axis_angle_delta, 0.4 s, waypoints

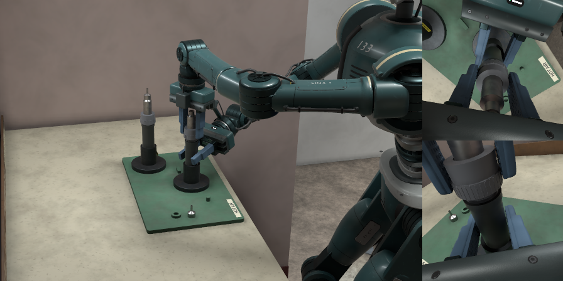R 517 -54 94, 62 74 -25, 76 -64 -1, 34. L 511 -62 164, 0 0 -100, -80 60 0, 40. Base. Camera 446 1577 895, 1 -91 -42, -100 -2 2

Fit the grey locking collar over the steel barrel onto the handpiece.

right position: 0.0 0.0 0.0; rotation: -0.22 -0.88 0.43 0.1; gripper: 0.1
left rotation: 0.00 0.00 -1.00 39.8; gripper: 3.4
